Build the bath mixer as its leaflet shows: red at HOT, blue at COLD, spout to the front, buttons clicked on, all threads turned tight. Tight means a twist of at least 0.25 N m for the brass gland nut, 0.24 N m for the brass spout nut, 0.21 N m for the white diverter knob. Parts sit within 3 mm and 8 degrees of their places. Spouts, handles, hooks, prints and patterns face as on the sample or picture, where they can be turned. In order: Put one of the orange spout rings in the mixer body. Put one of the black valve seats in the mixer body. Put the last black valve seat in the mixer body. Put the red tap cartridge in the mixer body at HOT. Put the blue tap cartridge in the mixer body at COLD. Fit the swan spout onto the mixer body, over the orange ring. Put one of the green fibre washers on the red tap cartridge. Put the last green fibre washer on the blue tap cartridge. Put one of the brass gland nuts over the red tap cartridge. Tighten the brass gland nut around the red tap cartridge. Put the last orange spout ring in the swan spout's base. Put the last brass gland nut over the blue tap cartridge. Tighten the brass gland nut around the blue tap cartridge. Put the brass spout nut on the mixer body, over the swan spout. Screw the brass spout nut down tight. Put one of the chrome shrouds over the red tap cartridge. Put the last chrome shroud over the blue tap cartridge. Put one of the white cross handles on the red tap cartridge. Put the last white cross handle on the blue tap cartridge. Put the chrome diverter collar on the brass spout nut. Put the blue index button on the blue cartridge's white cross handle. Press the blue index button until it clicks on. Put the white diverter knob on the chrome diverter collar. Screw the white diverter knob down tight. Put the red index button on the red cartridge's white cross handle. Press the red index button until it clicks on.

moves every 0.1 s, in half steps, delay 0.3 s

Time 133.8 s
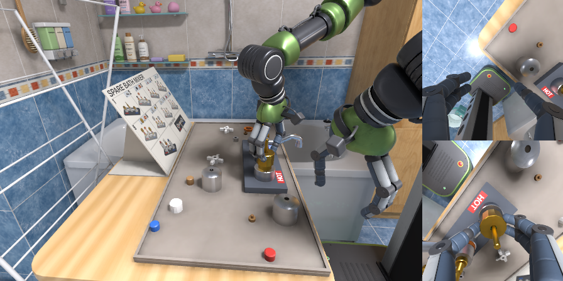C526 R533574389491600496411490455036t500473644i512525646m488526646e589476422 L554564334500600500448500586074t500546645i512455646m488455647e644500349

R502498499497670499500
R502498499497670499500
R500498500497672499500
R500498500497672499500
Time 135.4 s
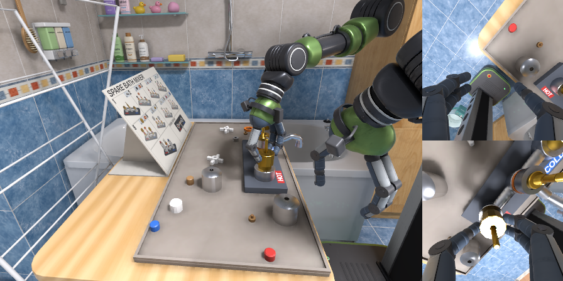C526 R533574389508600505580491560036t500473645i512525646m488525646e615495438 L554564334500600500448500586074t500546645i512455646m488455647e644500349

R502498499501494502500t500514496i500490497m500490497
R502498499501486502500t500501500i500499500m500499500
R503498501500464500500t500499500i500501500m500501500
R503498501498440501500t500497500i500502500m500502500
R504498500498406501500t500497500i500503500m500503500
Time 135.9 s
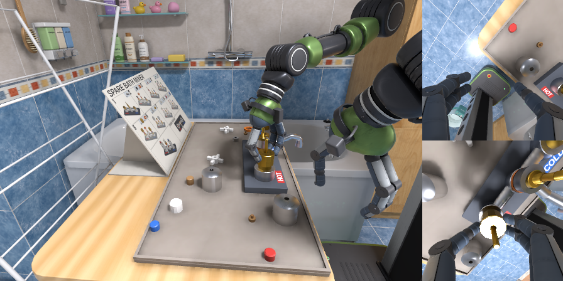C526 R532574389508600505579491560037t500472645i512526646m488526646e615495438 L554564334500600500448500586074t500546645i512455646m488455647e644500349

R504498500498378501500t500497500i500503500m500503500
R504498499498356501500
R504498499498342501500
R502498499496334500500
